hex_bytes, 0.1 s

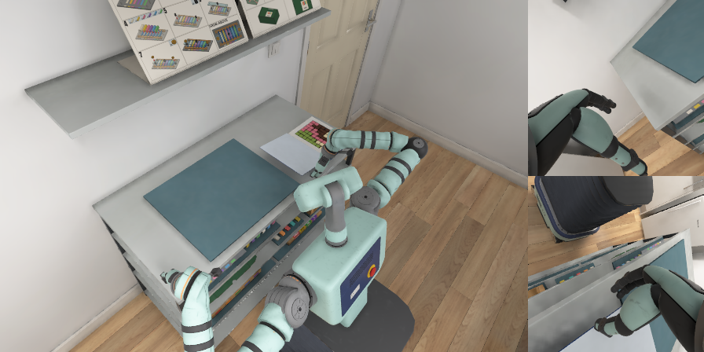R 267 1058 1006, -9 86 51, -52 39 -76, 44, tips 13 11 104, 18 68 105, 3 67 105. L -213 938 406, 0 100 0, 79 0 -61, 81, tips 13 10 103, 18 -89 104, 3 -90 105. Base. Camera 1134, 2 74 67, 100 -3 0

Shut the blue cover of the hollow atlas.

7E98407F47E378F76173E800800800800800800800800800800800800800800800000800800800800800800800800800800800800
